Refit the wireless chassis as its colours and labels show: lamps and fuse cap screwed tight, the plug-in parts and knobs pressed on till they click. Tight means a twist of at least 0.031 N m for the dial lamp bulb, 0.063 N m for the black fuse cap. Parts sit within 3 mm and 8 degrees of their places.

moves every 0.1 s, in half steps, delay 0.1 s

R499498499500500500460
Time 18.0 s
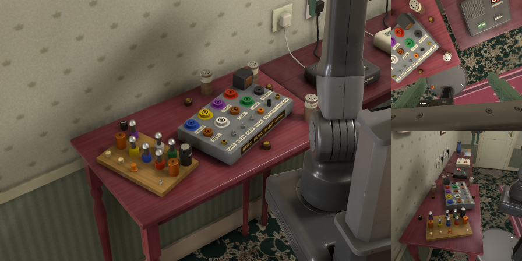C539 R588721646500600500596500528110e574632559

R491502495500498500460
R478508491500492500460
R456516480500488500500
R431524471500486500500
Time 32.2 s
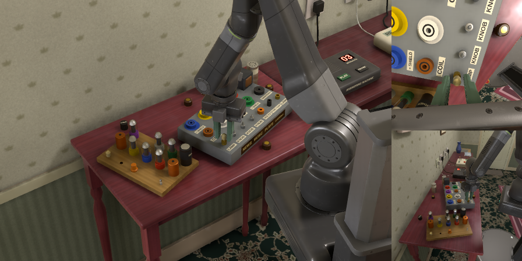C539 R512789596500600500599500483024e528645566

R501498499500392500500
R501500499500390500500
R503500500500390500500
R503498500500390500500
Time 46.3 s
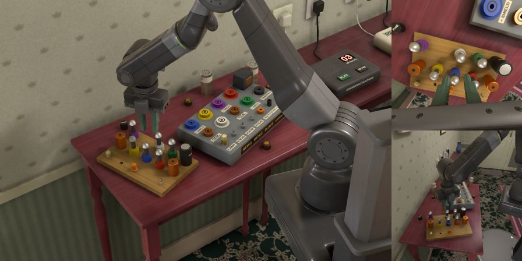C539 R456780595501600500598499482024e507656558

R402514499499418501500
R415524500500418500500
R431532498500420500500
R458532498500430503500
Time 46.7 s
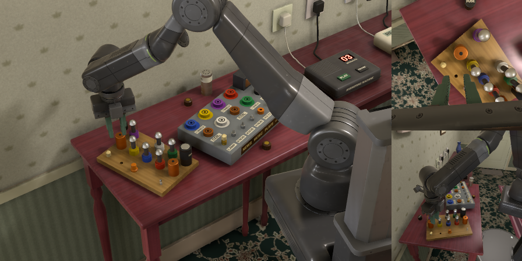C539 R435785595501600500590499544024e495668559

R482524499500444503500
R497510500501468501500
R501502499500488500500
hold
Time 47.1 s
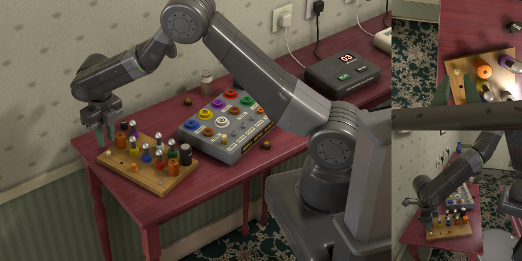C539 R431789595500600500569500572024e493671559

hold
R503512500
R506526500
R506540500
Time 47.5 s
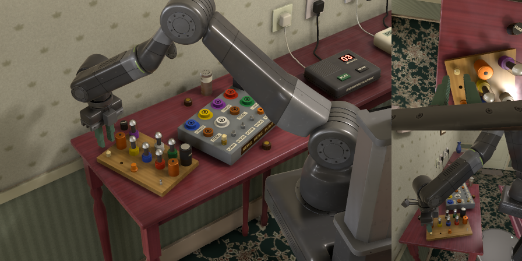C539 R431792595500600500569500572024e491673560

R503546500
R503538500
R501522499
R503510500
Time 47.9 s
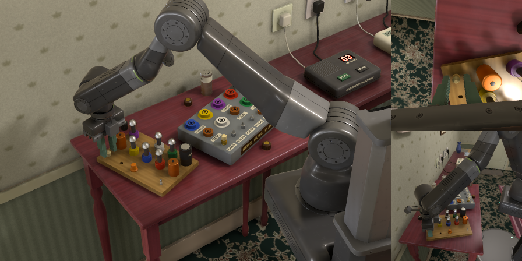C539 R431800595500600500569500572024e488677561

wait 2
R501496499500500500485
hold
R501498499
hold
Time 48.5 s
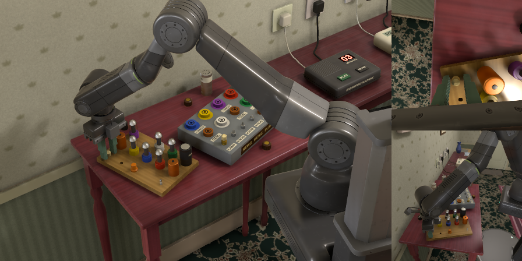C539 R431801595500600500569500572023e488678561

hold
hold
R501498499500500500494
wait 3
R504482498
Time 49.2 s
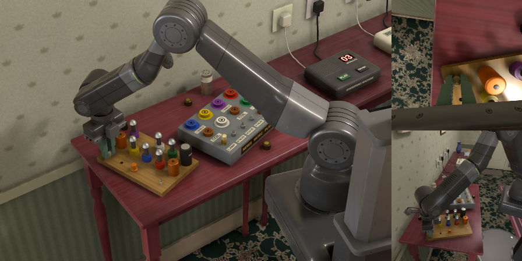C539 R431801595501600500569500572013e488678561

R506462500501498501500
R513434504501480501500
R526414508500460500500
R549412518500452500500
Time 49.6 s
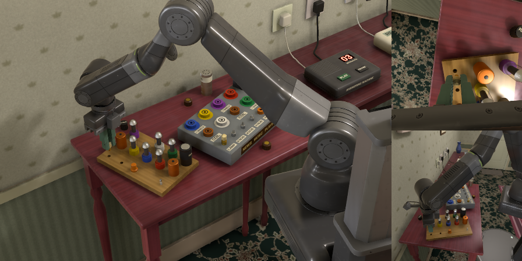C539 R434788596500600500557500582013e495669560

R572426529500450500500
R587448536499450499500
R596466538500452497500
R602482541501452499500
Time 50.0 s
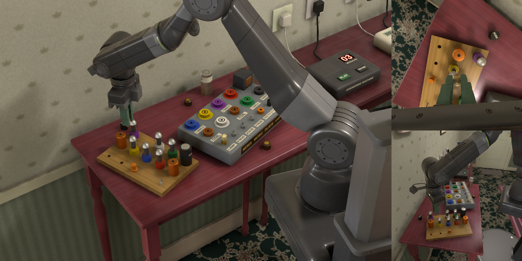C539 R451776604500600500523500597013e508657563

R605492541501450499500
R605500541500450500500
R603504542500450500500
R603506542501450499500
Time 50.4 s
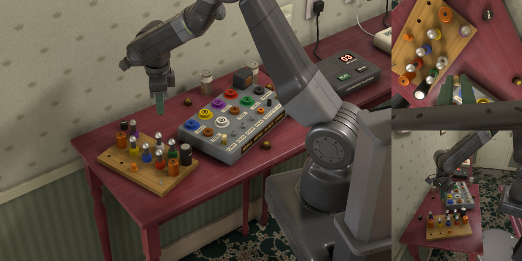C539 R474776614500600500485500599013e519650568

R605504541501450499500
R605504541501450499500
R603504542500450500500
R603504542500450500500
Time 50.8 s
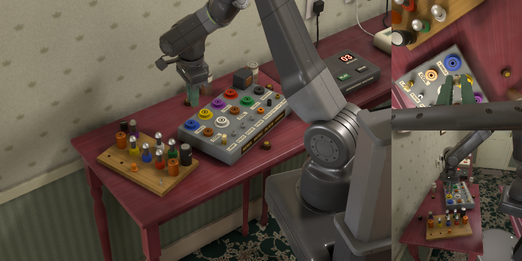C539 R497777623500600500449500586013e529647574

R605506541501452499500
R605506541501452499500
R603504542501450499500
R603504542501450499500
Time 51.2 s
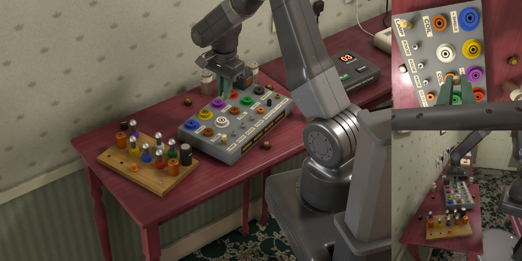C539 R519779633500600500421500561013e539646581

R605506541500450500500
R603510539500450500500
R600514539501450499500
R593518538501450499500
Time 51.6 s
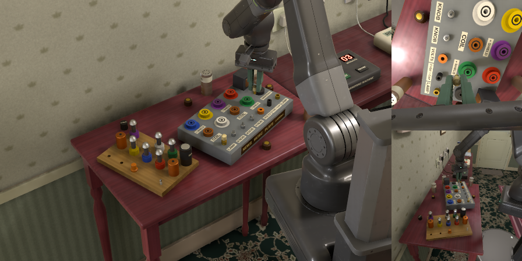C539 R542781642500600500404500527013e549647589

R583522534501450499500
R556524522501456499500
R529522510501464499500
R510512501500478500500
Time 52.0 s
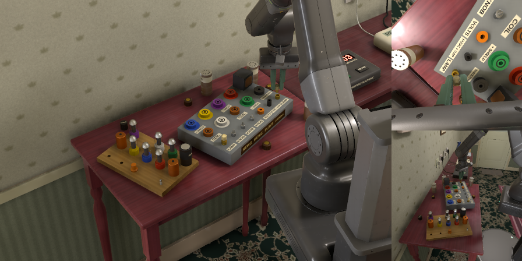C539 R555786648500600500400500494013e554651596

hold
hold
hold
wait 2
R498500496
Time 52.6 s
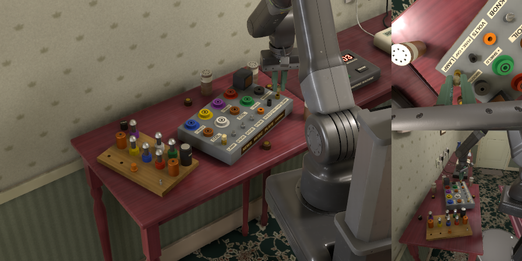C539 R555787648500600500400500491013e555651596

hold
hold
R500498500
hold
hold
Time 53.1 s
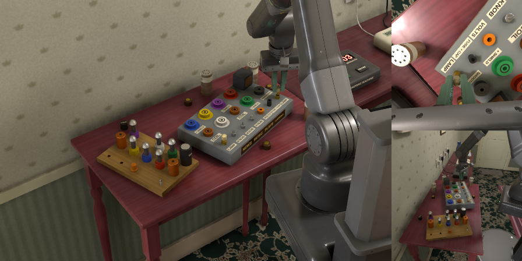C539 R555787648500600500400500491013e554651596

R497502497
R497504497
R499504499
R501506499
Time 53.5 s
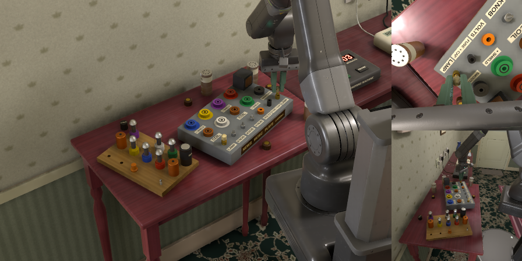C539 R554788648500600500400500491013e554652597

R501508499
hold
R500502497
hold
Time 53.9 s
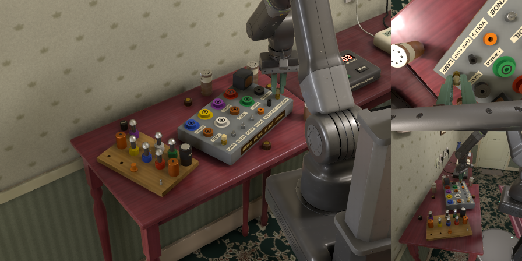C539 R554789648500600500400500491013e554652598

hold
R500500497500546500500
R500500497500594500500
R500500497500608500500
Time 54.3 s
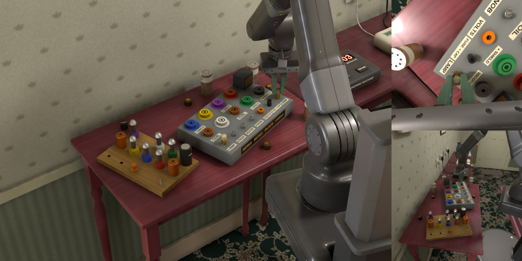C539 R555789648500600500401500515013e554652598

R500500497500610500500
R500500497500610500500
R498500496499610501500
R498500496499610501500
